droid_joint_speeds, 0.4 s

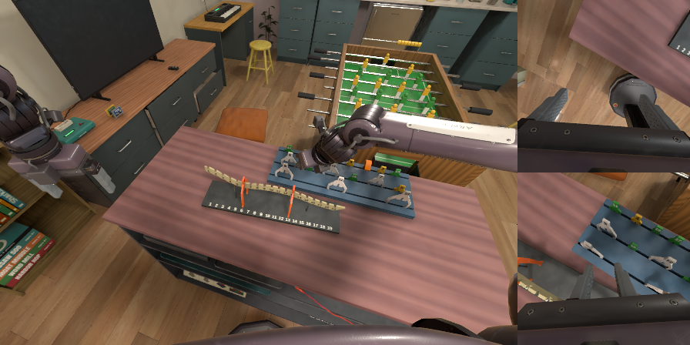R joints 93 55 -107 104 -48 -19 -59, 588 -213 158, 51 12 -85, 22 -98 -1, 32. L joints 135 58 -136 100 -81 21 124, 471 366 266, 0 0 -100, 0 -100 0, 110. Torso joints 832. Base. Head -7 50. Camera 133 -8 679, 64 -7 -77, -11 -99 0

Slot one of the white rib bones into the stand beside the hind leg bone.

[0.07, 0.08, -0.05, -0.09, -0.20, -0.18, 0.54, 0.71, 0.01, 0.00, 0.00, 0.00, -0.01, 0.01, 0.00, 0.00, -0.007, 0.000, 0.000, 0.000, 0.00, 0.00]
